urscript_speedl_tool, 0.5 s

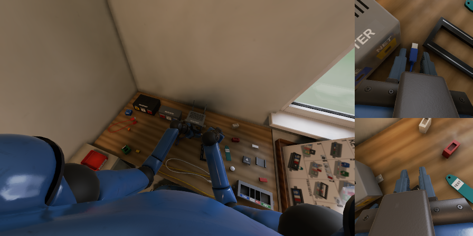R 273 686 381, 52 67 53, 72 0 -69, 22. L 147 762 411, 70 70 14, 19 0 -98, 30. Base. Camera 789, 0 81 59, 100 0 0

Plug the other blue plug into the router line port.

speedl(in_tool([0.000, 0.000, 0.000, 0.00, 0.00, 0.00]), a=5) # right
rq_move(196) # right
speedl(in_tool([0.000, -0.001, 0.010, 0.00, 0.00, 0.00]), a=5) # left
rq_move(255) # left
set_base([0.000, 0.000, 0.000])
